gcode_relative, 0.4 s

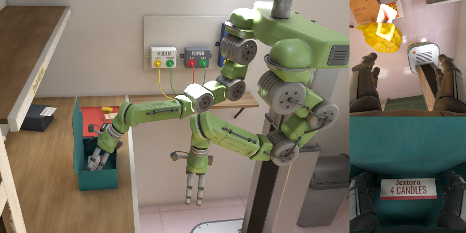R 688 9 53, 62 -1 -79, -1 -100 1, 126, tips 18 -86 139, 18 85 140, -18 85 140, -18 -85 140. L 330 202 63, 4 -3 -100, -20 -98 2, 126, tips 18 74 147, 18 -74 147, -18 -74 147, -18 74 147. Base. Camera 577 1055 851, -17 -85 -50, -99 16 5

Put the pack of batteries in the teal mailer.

T1 G91 G1 X-15.3 Y-32.0 Z60.2 A0.0 B-0.7 C-1.9 S120.5
T1 M100 (thumb) 0.0 10.4 3.8
T1 M100 (index) 0.0 -14.7 2.2
T1 M100 (middle) 0.0 -13.7 3.1
T1 M100 (ring) 0.0 15.3 2.1
